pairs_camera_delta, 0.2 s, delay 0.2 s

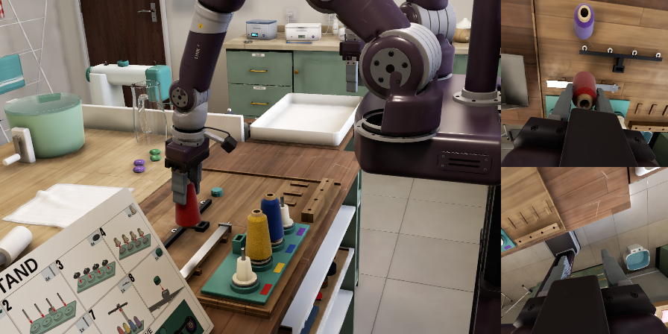R 289 -225 1505, 5 93 37, 52 -34 79, 62. L -136 54 1173, -8 89 45, 45 -37 81, 42. Base. Camera 650, -4 -93 -38

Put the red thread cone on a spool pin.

R: position x=+0 y=+0 z=+0 rotation rx=+0.1 ry=+0.0 rz=+0.0 | L: position x=+58 y=+1 z=-76 rotation rx=-0.8 ry=-4.6 rz=-2.1 grip=-10 | base forward=+0 left=+0 turn_left=+0.0
